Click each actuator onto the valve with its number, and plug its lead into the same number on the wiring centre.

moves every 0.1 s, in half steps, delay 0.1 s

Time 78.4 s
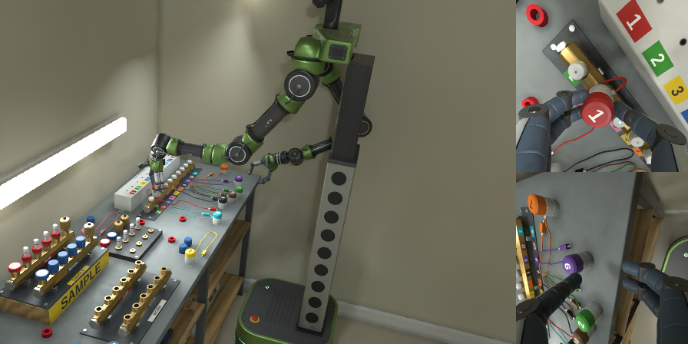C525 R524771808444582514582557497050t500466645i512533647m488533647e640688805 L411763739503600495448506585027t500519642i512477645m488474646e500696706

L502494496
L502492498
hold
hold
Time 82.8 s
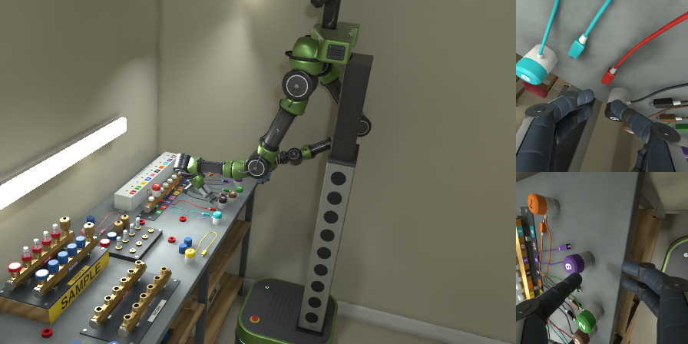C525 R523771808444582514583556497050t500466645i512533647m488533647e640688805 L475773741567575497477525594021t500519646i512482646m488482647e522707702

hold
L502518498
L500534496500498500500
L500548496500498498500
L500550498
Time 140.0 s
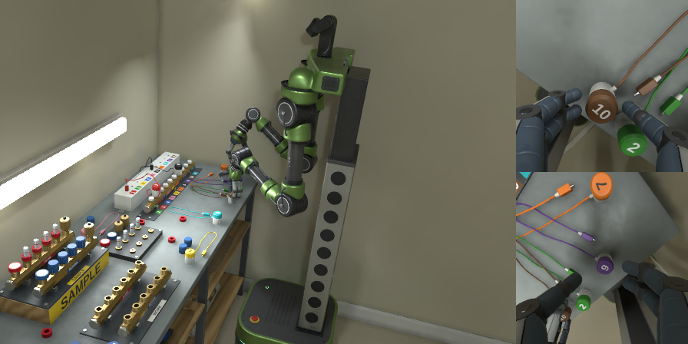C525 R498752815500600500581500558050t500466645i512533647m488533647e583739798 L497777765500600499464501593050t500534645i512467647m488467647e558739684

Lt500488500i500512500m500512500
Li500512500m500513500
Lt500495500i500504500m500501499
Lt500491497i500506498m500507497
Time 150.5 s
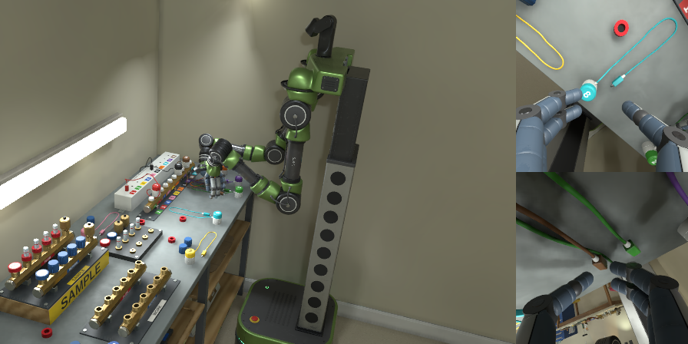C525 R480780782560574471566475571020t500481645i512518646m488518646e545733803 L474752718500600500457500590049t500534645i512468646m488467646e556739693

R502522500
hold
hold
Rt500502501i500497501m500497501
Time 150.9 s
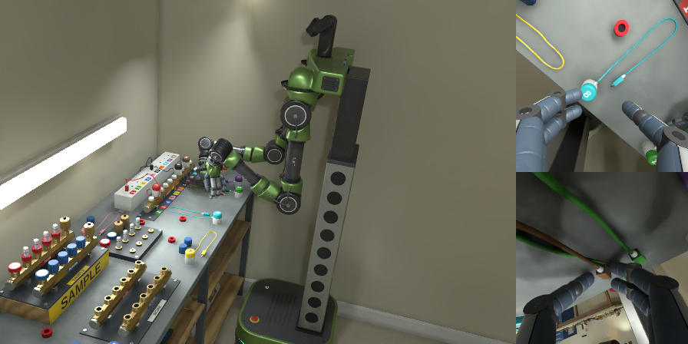C525 R480783781560574471566475571019t500482645i512518646m488518646e544733803 L474752717500600500457500590049t500534645i512468646m488467646e556739693

Rt500503501i500496501m500496501
Rt500503501i500495500m500495500
Rt500504501i500494500m500494500
Rt500504501i500494500m500494500
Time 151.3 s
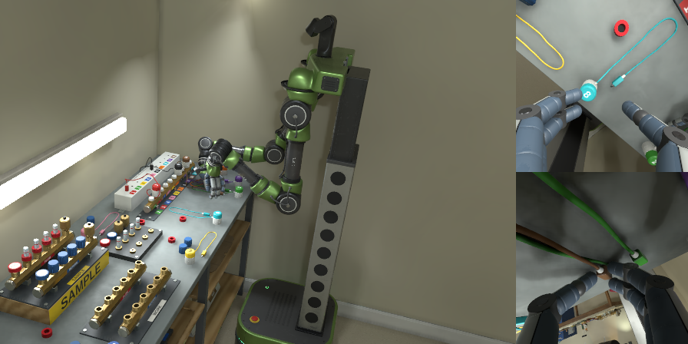C525 R480783781560574471566475571012t500486645i512515647m488514647e544733803 L474752718500600500457500590049t500534645i512468646m488467646e556739693

Rt500504500m500494499
Rt500501499i500498499m500498499
Rt500515492i500487494m500488494
Rt500529482i500476488m500477488
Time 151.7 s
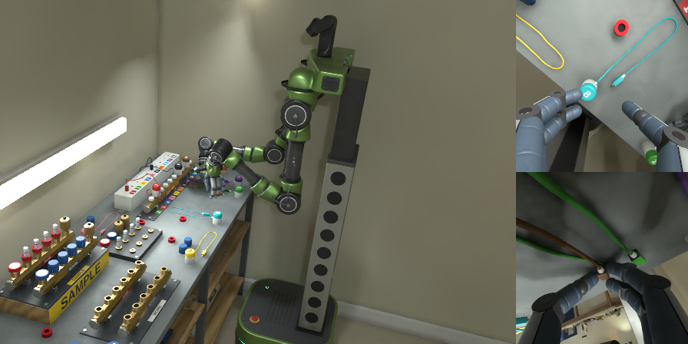C525 R480783782560574471566475571008t500488646i512514647m488512647e544733803 L474752718500600500457500590049t500534645i512468646m488467646e556739693

Rt500536474i500467481m500469482
Rt500532478i500466481
Rt500529481i500465480m500468481
hold
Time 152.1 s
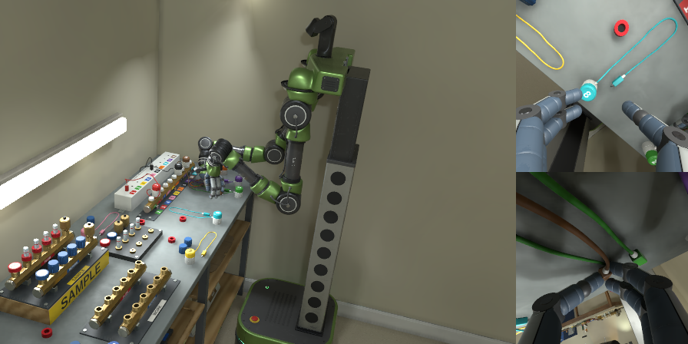C525 R480783781560574471566475571002t500494642i512515647m488511647e544733803 L474752718500600500457500590049t500534645i512468646m488467646e556739693

hold
R504476502500498504500
R500448504500498508500
R491408511501494520500t500526484m500470482
R479382519501492528500t500521489i500469484m500474485
R468370530502488536500t500518491i500472486m500476487
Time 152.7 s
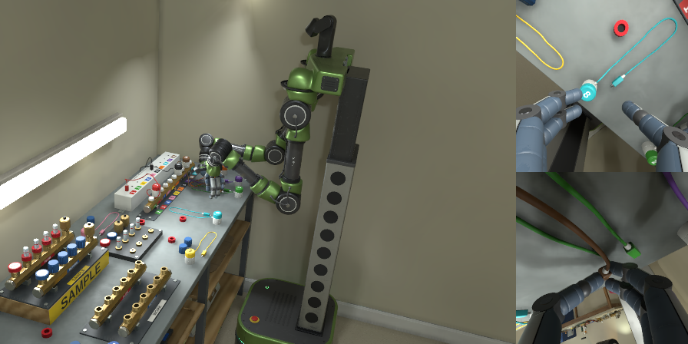C525 R480777782558577472566477572002t500494642i512515647m488511647e545734803 L474752718500600500457500590049t500534645i512468646m488467646e556739693

R458368540504488538500t500522488i500469483m500473484
R448370549506486538500t500525485i500467481m500471482
R441374555508488538500t500528482i500464478m500468480
R435380559508488538500
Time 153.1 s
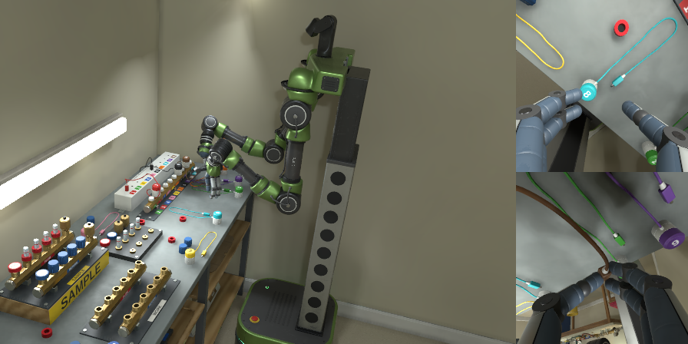C525 R473757787543587476565489576002t500493642i512514647m488510647e543732804 L474752718500600500457500590049t500534645i512468646m488467646e556739693

R431384562508488538500t500524487i500467481m500472483
R427390566510486536500t500518491i500471484m500476486
R423394568512486535500t500518492i500472485
R418400572514486537500
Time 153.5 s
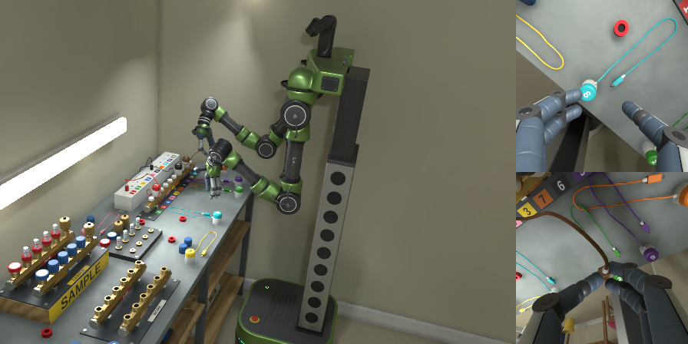C525 R462740797526595482561498579002t500493642i512514647m488510647e533728808 L474752718500600500457500590049t500534645i512468646m488467646e556739693

R414406575514488537500
R412414579514488537500
R408424583516488537500
R404434585518486537500
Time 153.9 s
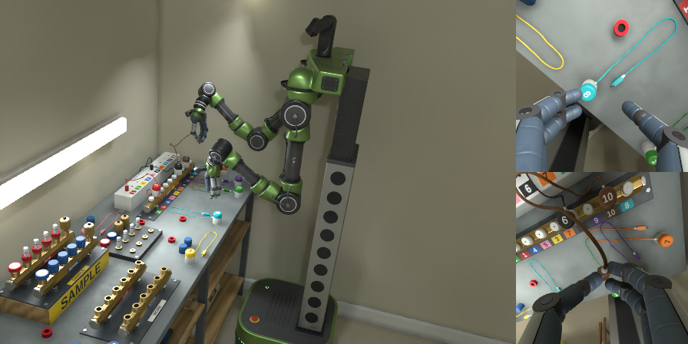C525 R448725808508599490555504584003t500492643i512514647m488510647e522720813 L474752718500600500457500590049t500534645i512468646m488467646e556739693

R400448587518486537500
R399466589520486537500
R397488590522488539500t500522488i500469482m500473484
R402516587524488539500t500525486i500466480m500470482
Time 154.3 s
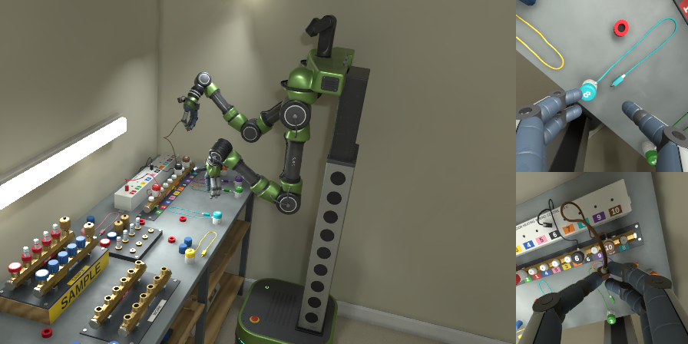C525 R432717822489599499547506588003t500492643i512514647m488510647e514712818 L474752718500600500457500590049t500534645i512468646m488467646e556739693

R410546579524488539500t500528482i500464477m500468479
R425576568526488537500
R439602555526488537500t500528483
R458624540528488537500t500527484
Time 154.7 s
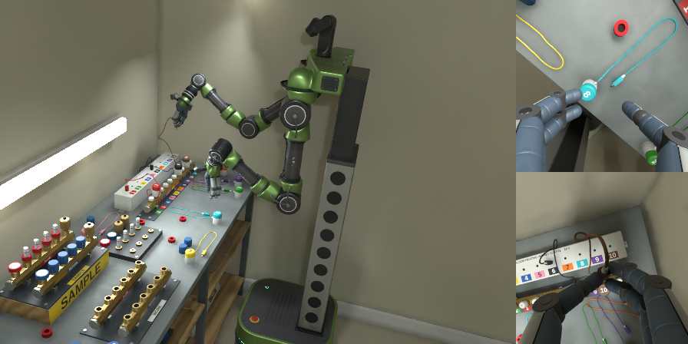C525 R417721835469595509541504591002t500493642i512514647m488510647e513710822 L474752718500600500457500590049t500534645i512468646m488467646e556739693

R473638527528488535500
R487644515530490534500
R496644506530490532500
R502626500523492525500
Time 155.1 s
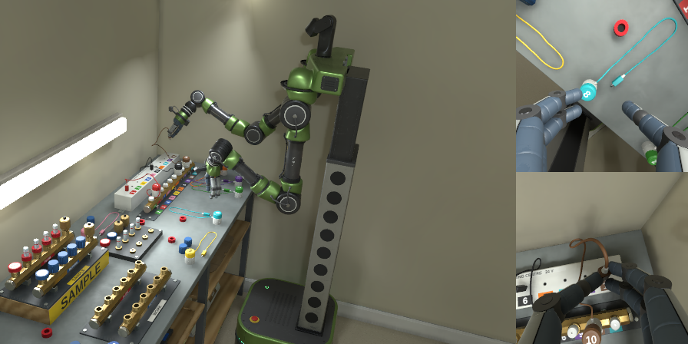C525 R410740841452585520535498594002t500493642i512514647m488510647e521718819 L474752718500600500457500590049t500534645i512468646m488467646e556739693

R504600498515494517500
R504562498509498510500t500524487i500465478m500469480
Rt500519491i500468481m500473483
Rt500516493i500471483m500475485
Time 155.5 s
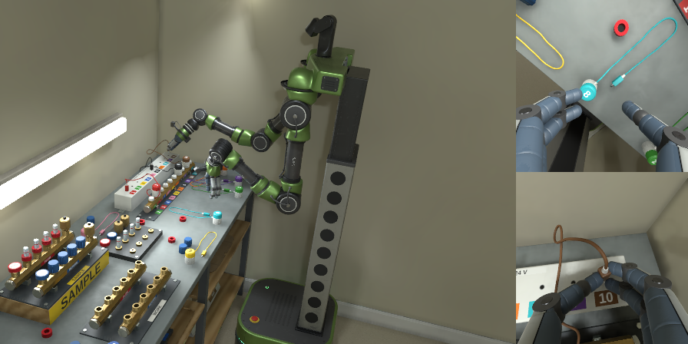C525 R410757841442577526532492594002t500493642i512514647m488510647e529724816 L474752718500600500457500590049t500534645i512468646m488467646e556739693

hold
hold
hold
Rt500519491i500473485
